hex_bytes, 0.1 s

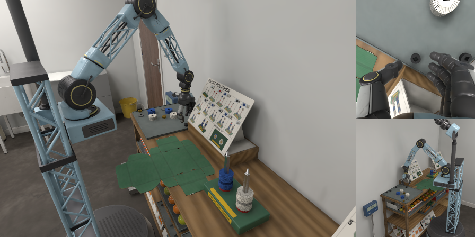R 22 665 1323, -1 100 0, 61 0 80, 66, tips 0 -45 176, 30 43 178, 0 44 178, -30 43 178. Base. Camera 740, -2 45 89, 100 5 0

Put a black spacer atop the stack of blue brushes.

7FD803839800800800A7F80080F8008007D18008007D08008007F1800800800800
